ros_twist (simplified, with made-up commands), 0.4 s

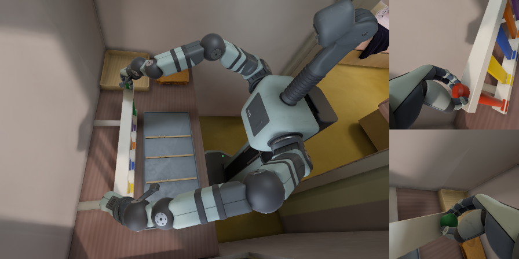R 663 -245 1055, 0 0 -100, 59 -81 0, 23, tips 12 21 104, 20 56 105, 5 57 105, -8 36 47. L 661 281 1057, 1 0 -100, -87 49 -1, 24, tips 13 -20 104, 20 -57 105, 5 -56 105, -9 -36 47. Base. Camera 545 392 1727, -22 -49 -84, -98 11 19

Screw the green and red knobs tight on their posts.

right_twist: {linear: {x: 0.004, y: 0.000, z: 0.001}, angular: {x: 0.00, y: 0.00, z: -1.15}}
right_gripper: {position: 0.009}
right_thumb: {thumb_x: 0.000, thumb_y: -0.003, thumb_z: 0.002}
right_index: {index_x: 0.001, index_y: 0.004, index_z: 0.004}
right_middle: {middle_x: 0.001, middle_y: 0.001, middle_z: 0.001}
right_ring: {ring_x: 0.000, ring_y: 0.000, ring_z: 0.000}
left_twist: {linear: {x: 0.004, y: 0.000, z: 0.001}, angular: {x: 0.00, y: 0.00, z: -1.15}}
left_gripper: {position: 0.009}
left_thumb: {thumb_x: -0.003, thumb_y: 0.001, thumb_z: 0.001}
left_index: {index_x: 0.000, index_y: 0.003, index_z: -0.001}
left_middle: {middle_x: 0.000, middle_y: 0.000, middle_z: 0.000}
left_ring: {ring_x: 0.000, ring_y: 0.000, ring_z: 0.000}
cmd_vel: {linear: {x: 0.000, y: 0.000}, angular: {z: -0.002}}
